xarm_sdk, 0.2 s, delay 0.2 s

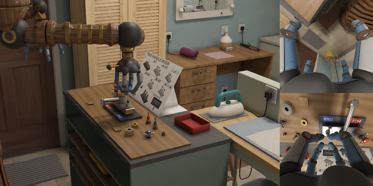R 660 -31 170, 0 0 -100, 65 76 0, 27, tips 0 -24 179, 24 0 179, 0 23 179, -24 0 178. L 342 487 282, 0 0 -100, 0 -100 0, 195, tips 0 110 179, 110 0 179, 0 -110 179, -110 0 179. Base. Camera -132 -1830 884, 40 85 -35, 90 -43 -1
right.set_servo_cartesian([659.9, -30.8, 170.1, -179.7, -0.1, 139.5])
right.set_gripper_position(118)
right.move_thumb(0.0, -23.6, 179.1)
right.move_index(23.5, 0.0, 178.8)
right.move_middle(-0.2, 23.1, 178.7)
right.move_ring(-23.5, 0.0, 178.5)
left.set_servo_cartesian([342.2, 486.8, 282.0, 179.9, 0.1, 0.1])
left.set_gripper_position(850)
left.move_thumb(0.0, 109.7, 178.8)
left.move_index(109.8, 0.0, 178.8)
left.move_middle(0.0, -109.8, 178.8)
left.move_ring(-109.8, 0.0, 178.8)
base.move(0.0, 0.0, 0.0)

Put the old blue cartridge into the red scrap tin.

right.set_servo_cartesian([661.2, -24.6, 124.8, -180.0, -0.1, 134.9])
right.set_gripper_position(88)
right.move_thumb(0.0, -18.6, 179.0)
right.move_index(18.6, 0.0, 178.8)
right.move_middle(-0.2, 18.2, 178.7)
right.move_ring(-19.6, 0.0, 178.5)
left.set_servo_cartesian([342.5, 486.4, 282.9, 179.8, 0.2, 0.0])
base.move(0.0, 0.1, 0.0)
